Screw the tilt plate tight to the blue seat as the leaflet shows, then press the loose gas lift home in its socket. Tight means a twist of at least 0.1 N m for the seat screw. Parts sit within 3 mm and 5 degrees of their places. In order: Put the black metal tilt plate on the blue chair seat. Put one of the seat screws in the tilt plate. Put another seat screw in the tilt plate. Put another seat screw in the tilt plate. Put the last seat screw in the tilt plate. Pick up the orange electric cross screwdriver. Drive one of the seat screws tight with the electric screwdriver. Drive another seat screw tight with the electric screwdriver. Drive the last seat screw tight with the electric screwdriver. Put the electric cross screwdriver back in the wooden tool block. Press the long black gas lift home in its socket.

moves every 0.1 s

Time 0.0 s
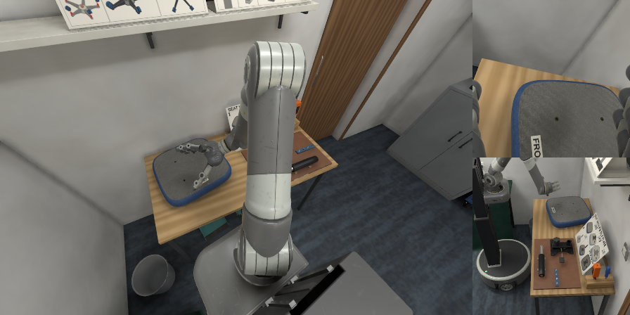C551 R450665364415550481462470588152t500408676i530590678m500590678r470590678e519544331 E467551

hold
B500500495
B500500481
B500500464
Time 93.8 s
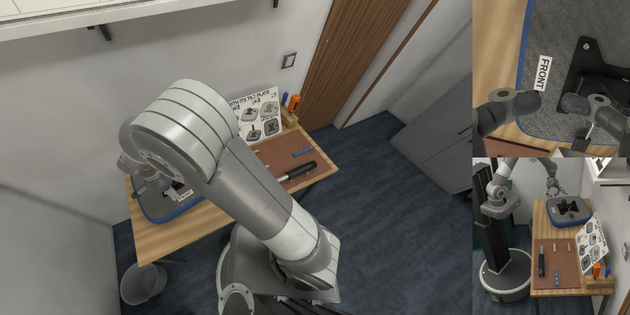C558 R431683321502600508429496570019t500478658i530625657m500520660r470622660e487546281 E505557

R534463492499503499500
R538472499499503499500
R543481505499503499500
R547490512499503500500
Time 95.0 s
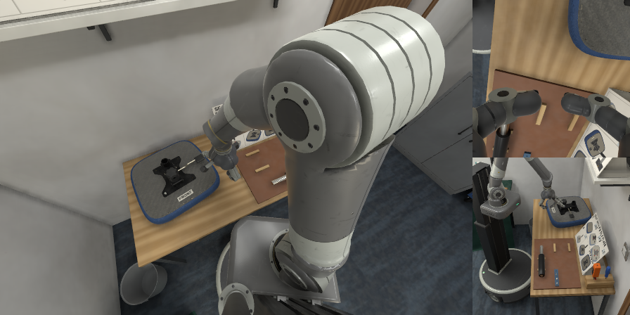C558 R494672338501600506438496578019t500478658i530625657m500520660r470622660e523528278 E505557

R551500520500503500500
R551500519500503500500
R551500519500503500500
R551501520500503500500
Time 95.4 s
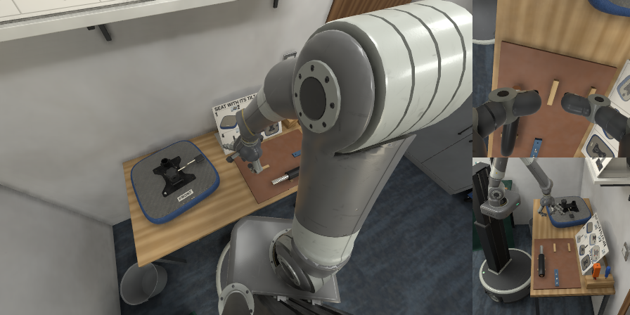C558 R517672347500600505441496581019t500478658i530625657m500520660r470622660e530527280 E505557

R551502521500503499500
R548506522500502499500
R546511523500502500500
R544518526500503500500
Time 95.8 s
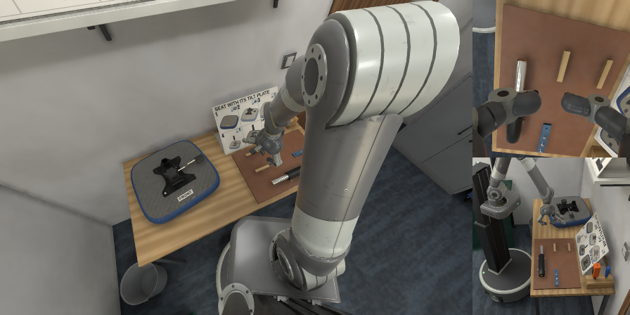C558 R538675357500600505444496583019t500478658i530625657m500520660r470622660e534530289 E505557

R541523527500503500500e504517538
R539525527500503500500
R539525527500503500500
R540525527501503500500
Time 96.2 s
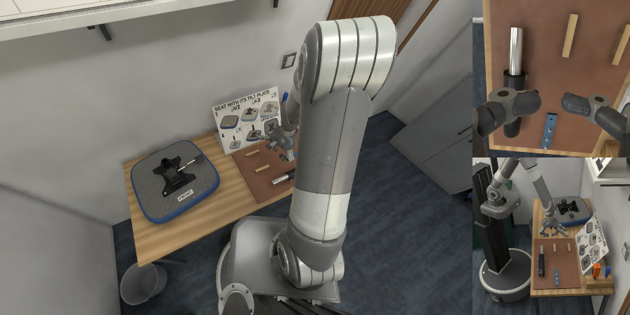C558 R556687369500600503448497585020t500478658i530625657m500520660r470622660e538538307 E505557

R540526527501503500500
R539526527501502500500
R538526528501502501500
R539525528501503501500
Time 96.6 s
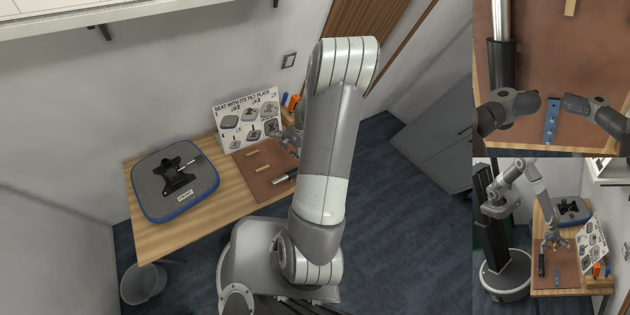C558 R573698381499600503451497587020t500478658i530625657m500520660r470622660e548550322 E505557

R539525528500503500500
R539526528500503500500
R538526527501503500500
R537525525
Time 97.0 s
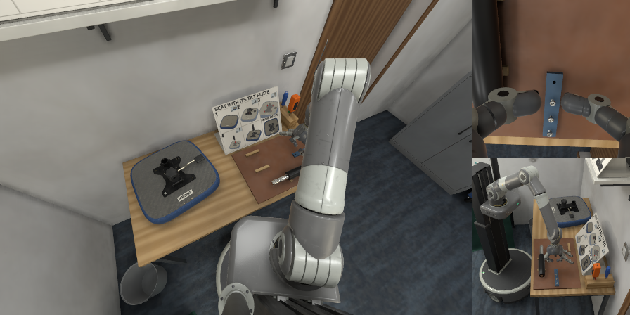C558 R591710393499600502455497589020t500478658i530625657m500520660r470622660e558565333 E505557

R533524524501502500500
R525522519e514530514
R517518513501501500500e509523510
R509512507
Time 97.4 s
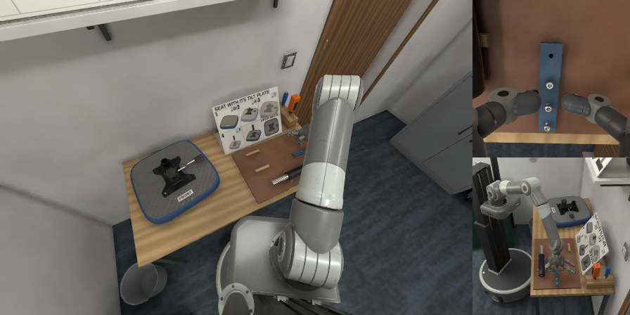C558 R601719401498600502457497590020t500478658i530625657m500520660r470622660e566579340 E505557

R503507502
hold
R500501500
hold
R500500500
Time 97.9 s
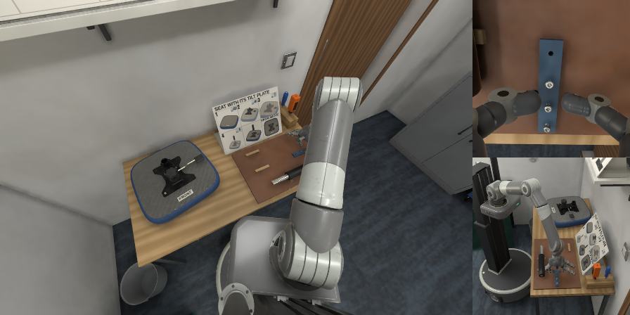C558 R601721401499600503457497590020t500478658i530625657m500520660r470622660e566581340 E505557

hold
R499504500
R499509500
R500514500
R500514500
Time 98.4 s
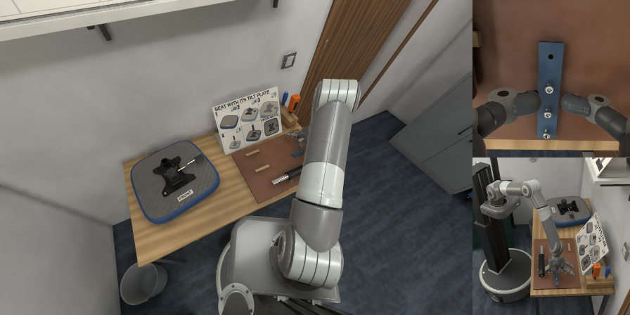C558 R601724401499600503457497590020t500478658i530625657m500520660r470622660e567583341 E505557

R499510500
R499506500
hold
hold
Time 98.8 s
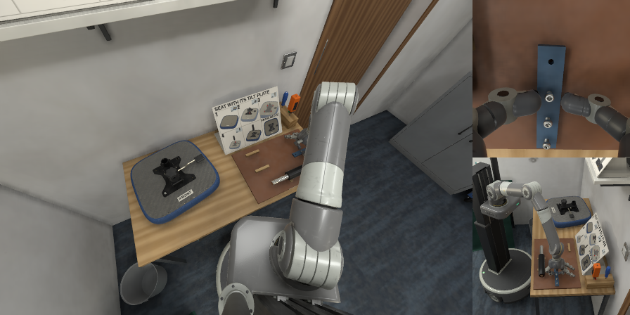C558 R601727401499600503457497590020t500478658i530625657m500520660r470622660e567585342 E505557

Rt500505500m500496500r500503497
R500500500t500506500m500495500
Rm500495500
Rt500504500m500495500
Rt500503500m500495500
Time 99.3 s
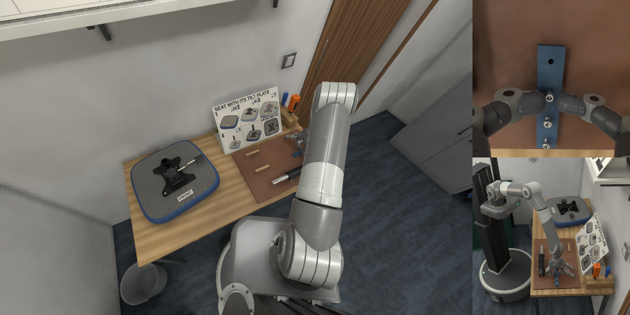C558 R601727401499600503457497590009t500483658i530625657m500515660r470621660e567585342 E505557

Rt500503500m500495500
Rt500504500m500495500
Rt500504500m500495500
Rt500500499m500498499
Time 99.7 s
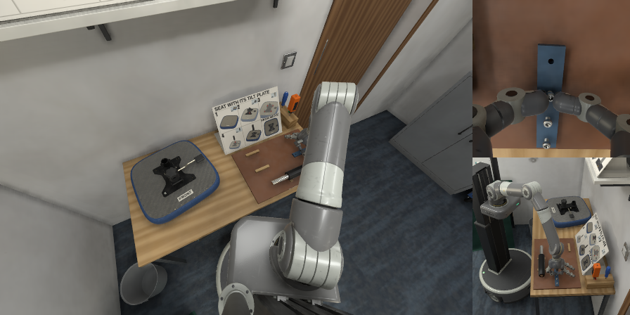C558 R601727401499600503457497590003t500485659i530625657m500511661r470621661e568585342 E505557

R500499500t500502497i500496504m500495496r500501499
R500497500i500493506r500497503
R500494500t500504498i500493506m500494497r500494504
R500492500i500492506r500494504
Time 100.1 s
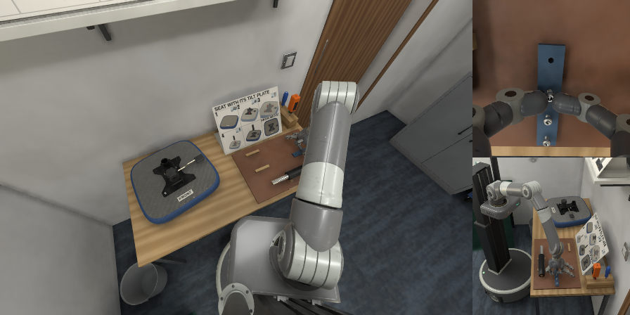C558 R601726401499600503457497590003t500484658i530619662m500511660r470617664e567584342 E505557

R500488500i500492506r500494504
R500485500i500492506r500492505
R500486500t500504497i500492505r500492505
R500489499r500492505
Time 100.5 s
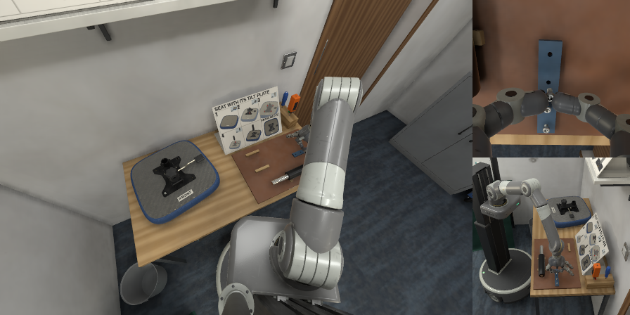C558 R601720401499600503457496590003t500485659i530610669m500511661r470608669e567580340 E505557

R500494500r500493504
Ri500495503r500494503
hold
Ri500495503
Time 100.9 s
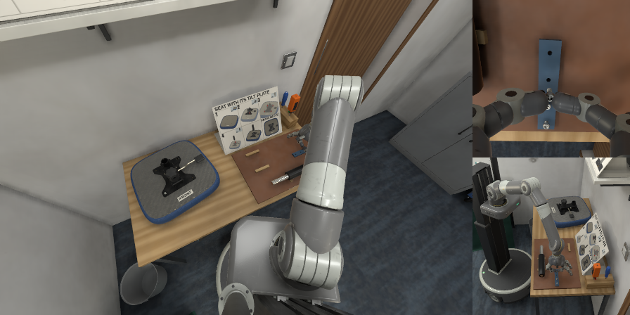C558 R601719401499600503457497590003t500485659i530604672m500511661r470601673e566579340 E505557

R499500499
R494499498
R488497496
R477496493500500501500
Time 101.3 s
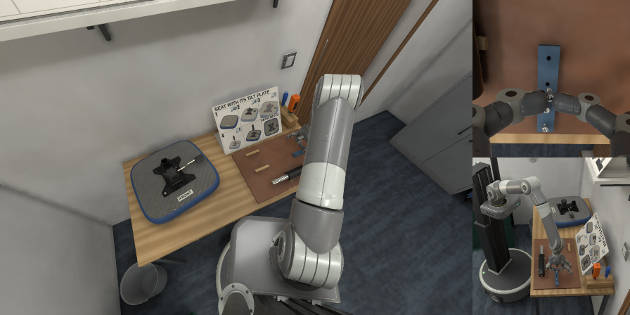C558 R598718400499600503457497590003t500485659i530601674m500511661r470600674e565577339 E505557

R466495489
R458493487500499501500
R453492484500498501500
R451491484
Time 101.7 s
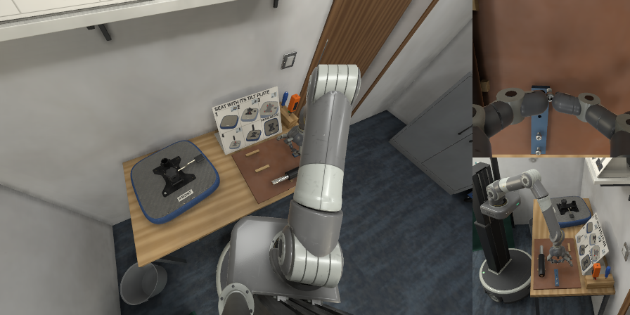C558 R581715395497600504456495590003t500485659i530601674m500511661r470600674e557569336 E505557

R451491484500499501500e472482492
R451492484499499502500e473484491
R451492484499499502500
R451492484
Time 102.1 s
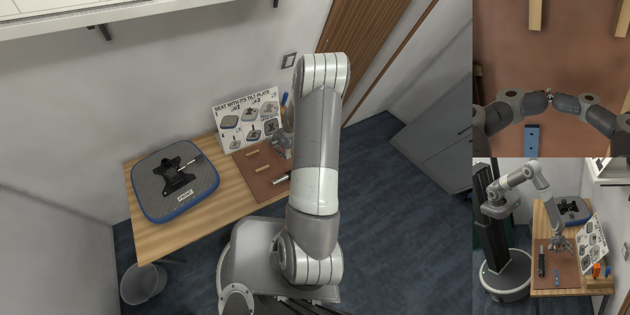C558 R559712387495600503455495589003t500485658i530601674m500511661r470600674e545561332 E505557

R451492485500499501500
R450492485500498502500
R451492484
R452492484499499501500
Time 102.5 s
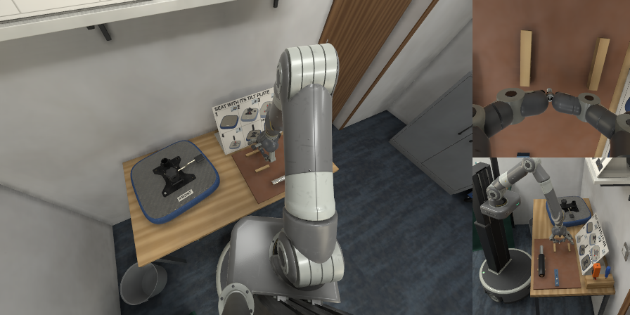C558 R537708381493600504453493588003t500485658i530601674m500511661r470600674e534555326 E505557

R451492484499499502500
R451492485500499502500
R451492484500498501500
R450492484499498501500e471493484
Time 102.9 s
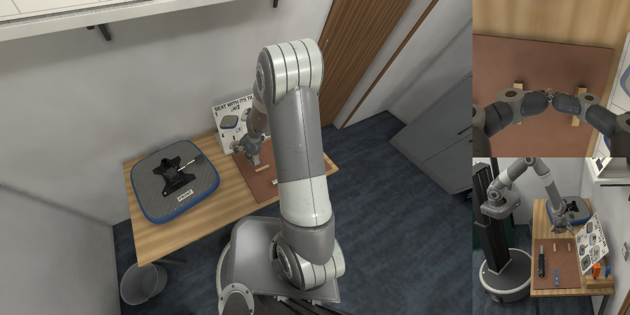C558 R515704374491600503452493587003t500485658i530601674m500511661r470600674e523551320 E505557

R451492485
R451492485500499502500
R451492484
R452494484500499501500
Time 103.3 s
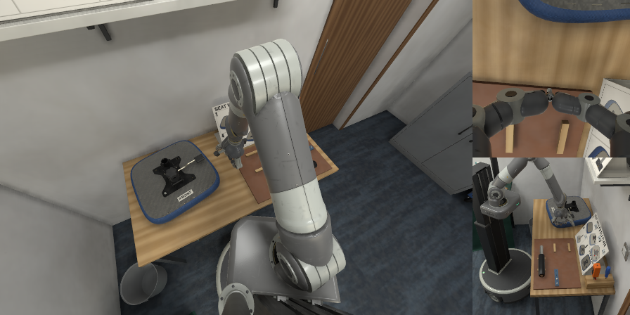C558 R493701367490599503450492587003t500485658i530601674m500511661r470600674e512549313 E505557

R451497484500498501500
R451501484500499502500
R451503484500499502500
R451505484
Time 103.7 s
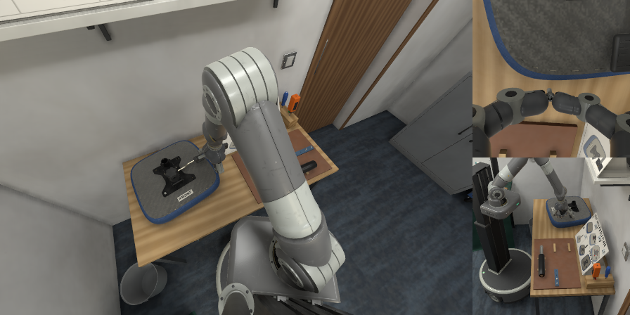C558 R471701360488599503449491586003t500485658i530601674m500511661r470600674e501550307 E505557

R451506485500499501500
R454507485500498502500e474510489
R459508487e476511490
R468509489e482510495
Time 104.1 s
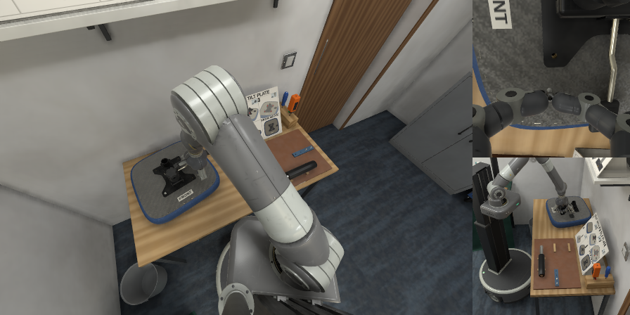C558 R451704353486599502447491585003t500485658i530601674m500511661r470600674e490555303 E505557

R478509493
R489507497
R496505499
R499503499
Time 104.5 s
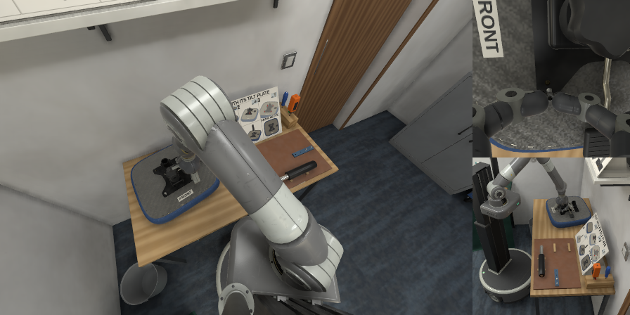C558 R444708351486599503447490585003t500485658i530601674m500511661r470600674e486558302 E505557

R500501500500500501500
hold
hold
R501502500
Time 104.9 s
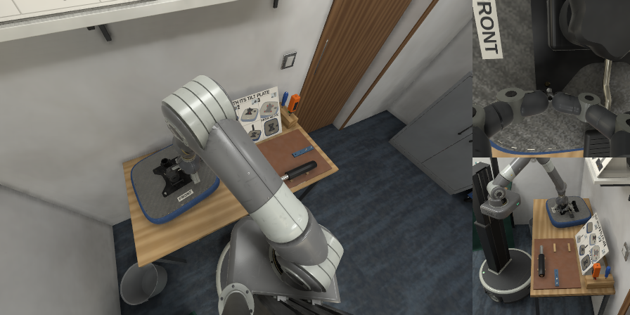C558 R444708351485599503448490585003t500485658i530601674m500511661r470600674e486558303 E505557

R501504499
R500507499
R500508499
R500508499
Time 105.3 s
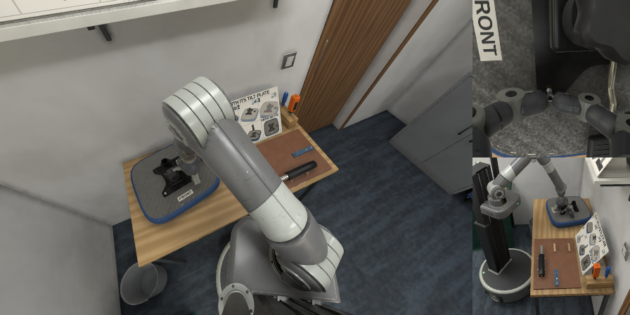C558 R444711351485599503448490585003t500485658i530601674m500511661r470600674e486560304 E505557

R500507499
R500505499
R500503500
R500502500t500504498i500499500m500493496
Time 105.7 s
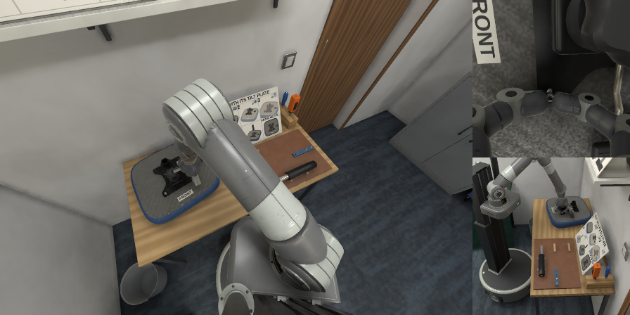C558 R444713351485599503448490585003t500485658i530601674m500511661r470600674e485561305 E505557

hold
hold
hold
hold
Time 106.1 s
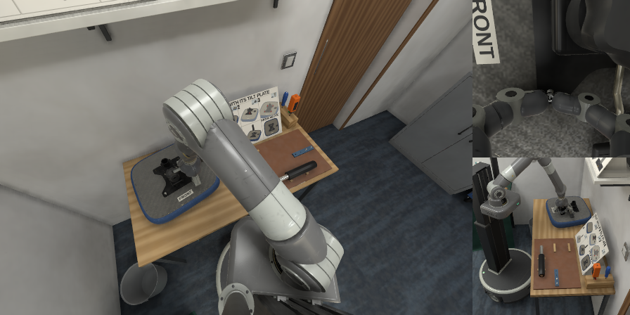C558 R444714351485599503448490585003t500485659i530600674m500511661r470600674e485562306 E505557

R500501500
hold
R499501500t500503498m500495497
Rt500501499m500498499
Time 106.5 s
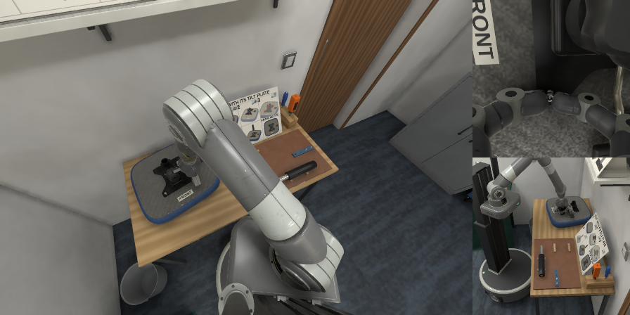C558 R444714351485599503448490585003t500485659i530600674m500511660r470600674e485562306 E505557

Rt500499500m500501500
Rt500498500m500502500
Rt500496500m500504500
Rt500495500i500509495m500507500r500509495
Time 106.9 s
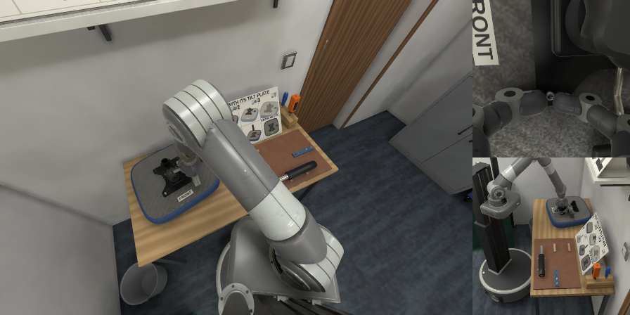C558 R444714351485599503448490585006t500483659i530600674m500512660r470600674e485562306 E505557

Ri500515491r500515491
Ri500516490r500516490
Rt500499499i500515489r500514490
Rt500500499i500511492r500511492
